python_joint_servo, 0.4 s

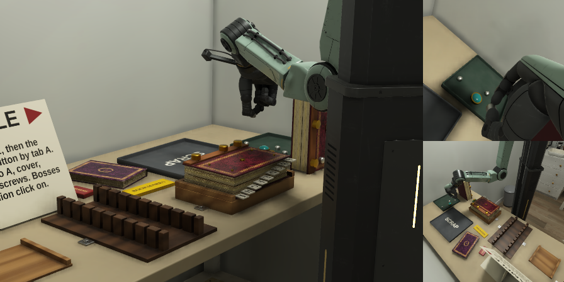R joints -24 5 103 -36 -90 61, 564 87 121, 3 -3 -100, 73 -68 4, 2, tips 23 40 129, 24 69 131, 8 54 76, -13 51 67. Torso joints 764. Base. Camera -1207 548 535, 95 -18 -26, -19 -98 1
arm.servo_j([-0.412, 0.084, 1.800, -0.621, -1.571, 1.066])
arm.gripper.move(0.002)
arm.move_thumb(0.023, 0.040, 0.129)
arm.move_index(0.024, 0.069, 0.131)
arm.move_middle(0.008, 0.054, 0.076)
arm.move_ring(-0.013, 0.051, 0.067)
torso.move(0.764)
base.move(0.000, 0.000, 0.000)

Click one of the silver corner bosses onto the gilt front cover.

arm.servo_j([-0.410, -0.038, 1.992, -0.467, -1.468, 0.734])
arm.gripper.move(0.000)
arm.move_thumb(0.023, 0.047, 0.126)
arm.move_index(0.026, 0.062, 0.128)
